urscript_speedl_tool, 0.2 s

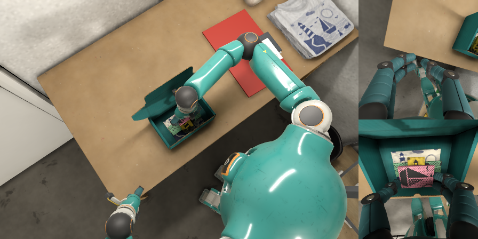R 27 1008 272, 1 100 0, 81 -1 58, 65, tips 0 -44 145, 12 38 147, -12 38 146. L -158 962 -32, 0 95 30, 60 -24 76, 10, tips 0 14 145, 12 -13 147, -12 -12 147. Base. Camera 1112, 0 97 25, 100 0 0

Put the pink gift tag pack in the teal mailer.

speedl(in_tool([0.001, -0.011, -0.001, 0.00, 0.00, 0.00]), a=5) # right
rq_move(153) # right
set_thumb([0.000, 0.000, 0.000]) # right
set_index([0.000, 0.000, 0.000]) # right
set_middle([0.000, 0.000, 0.000]) # right
speedl(in_tool([0.000, 0.000, 0.000, 0.00, 0.00, 0.00]), a=5) # left
rq_move(235) # left
set_thumb([0.000, 0.000, 0.000]) # left
set_index([0.000, 0.000, 0.000]) # left
set_middle([0.000, 0.000, 0.000]) # left
set_base([0.000, 0.000, 0.00])
